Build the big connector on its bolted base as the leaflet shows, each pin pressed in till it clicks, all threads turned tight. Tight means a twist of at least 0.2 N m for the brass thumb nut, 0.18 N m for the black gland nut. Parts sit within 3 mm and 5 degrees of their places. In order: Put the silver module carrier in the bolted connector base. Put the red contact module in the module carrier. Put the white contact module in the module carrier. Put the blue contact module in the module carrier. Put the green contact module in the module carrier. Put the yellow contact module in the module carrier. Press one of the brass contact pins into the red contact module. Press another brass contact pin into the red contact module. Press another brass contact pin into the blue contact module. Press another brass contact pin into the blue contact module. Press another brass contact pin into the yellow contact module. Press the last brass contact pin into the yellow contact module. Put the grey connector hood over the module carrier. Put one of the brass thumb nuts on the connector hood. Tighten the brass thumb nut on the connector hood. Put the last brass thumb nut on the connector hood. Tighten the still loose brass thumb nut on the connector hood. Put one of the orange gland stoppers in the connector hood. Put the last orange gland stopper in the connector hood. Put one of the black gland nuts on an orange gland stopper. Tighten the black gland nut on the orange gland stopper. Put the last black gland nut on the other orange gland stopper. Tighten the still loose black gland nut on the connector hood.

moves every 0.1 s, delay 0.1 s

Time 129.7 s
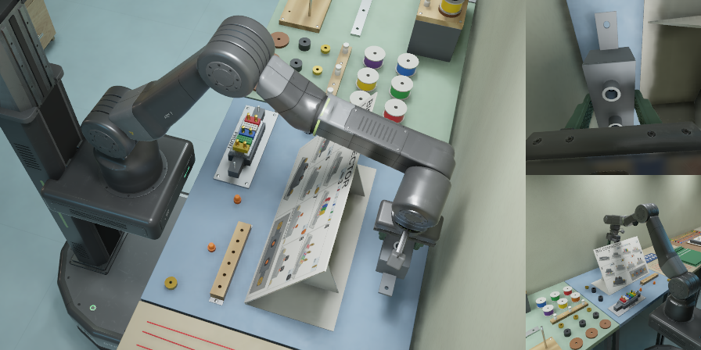C557 R564751390506598520405500531056e483668428

R489440525
R487442528
R484445531500499500500
R478450535
R472458539
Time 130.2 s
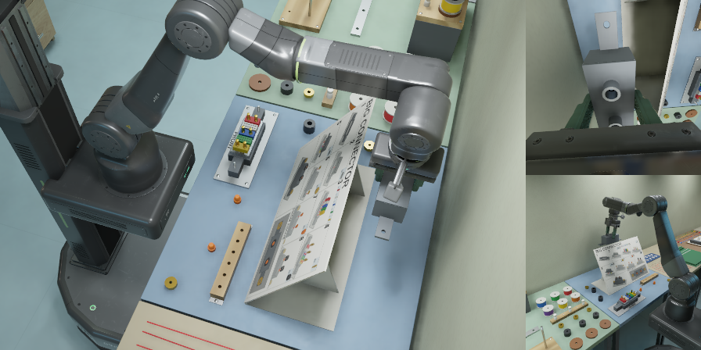C557 R558723403506598520405500530056e472659436

R464473542
R458488544
R455504544
R455517542
R457526538
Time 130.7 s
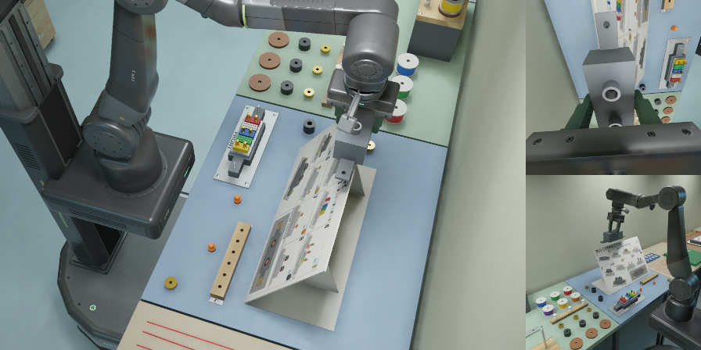C557 R538712425507598519405500530056e448647448

R458531536
R459534535
R460537534
R462538533
R463539534
